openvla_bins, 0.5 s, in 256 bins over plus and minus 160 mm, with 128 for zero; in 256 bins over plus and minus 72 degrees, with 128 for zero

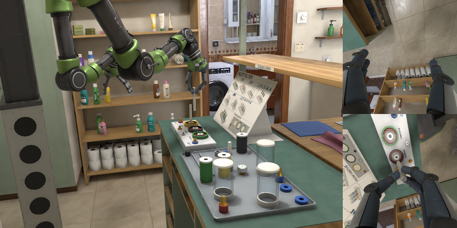R 108 -107 1373, -7 96 26, -100 -7 0, 0, tips 0 -7 145, 12 11 146, -12 9 147. L -295 -125 1648, 16 90 41, -97 6 23, 126, tips 0 75 145, 12 -74 147, -12 -74 147. Base. Camera 1345, -5 -96 -26

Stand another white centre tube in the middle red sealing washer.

130 149 134 128 128 128 0 128 128 128 128 128 128 128 128 128 128 128 128 128 128 128 255 128 128 128 128 128 128 128 128 128 128 128 128
